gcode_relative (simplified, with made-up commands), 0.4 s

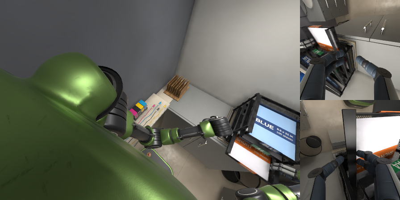R 586 -502 137, 9 39 -91, -10 92 39, 29, tips 0 -24 145, 12 23 146, -12 22 147. L 510 -132 197, 37 -51 -78, 16 86 -48, 28, tips 0 23 145, 12 -22 147, -12 -22 146. Base. Camera 85 46 857, 39 38 -84, 70 -72 0

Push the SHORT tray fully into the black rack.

T1 G91 G1 X-0.5 Y0.6 Z0.5
T2 G91 G1 X-0.2 Y1.6 Z0.0 A0.0 B0.0 C0.0 S28.5
